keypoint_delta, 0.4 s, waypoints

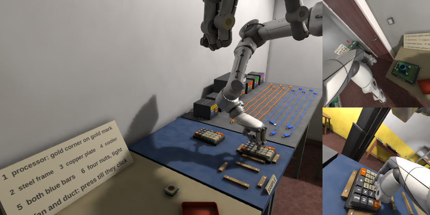R 370 499 799, 15 97 -18, 60 -23 -76, 0, tips 22 47 87, 19 52 134, 7 47 81, -11 43 71. L 115 20 291, 0 100 0, 95 0 32, 104, tips 9 10 133, 25 -112 135, 6 -113 135, -11 -113 131. Base. Camera 542, -2 36 93, 100 4 0

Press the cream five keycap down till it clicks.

R498515501500500499500500499t500500500i500498500m500500500r500500500 L500500500501500500501501500 B500500500
